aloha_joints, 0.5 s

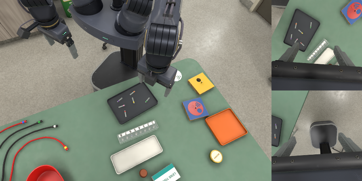R joints -46 44 -7 76 -10 74 44, 437 86 221, 0 0 -100, 0 -100 0, 110. L joints 25 11 -3 91 -20 70 -23, 386 457 210, -2 2 -100, 3 100 2, 90. Torso joints 542. Camera 681 561 753, -40 -24 -88, -54 84 1
[0.436, 0.192, -0.048, 1.593, -0.348, 1.215, -0.407, 0.82, -0.810, 0.764, -0.130, 1.320, -0.181, 1.297, 0.775, 1.00, 0.542]

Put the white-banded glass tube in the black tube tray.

[0.295, 0.335, -0.039, 1.606, -0.712, 1.231, -0.406, 0.18, -0.810, 0.764, -0.130, 1.321, -0.181, 1.297, 0.775, 1.00, 0.542]
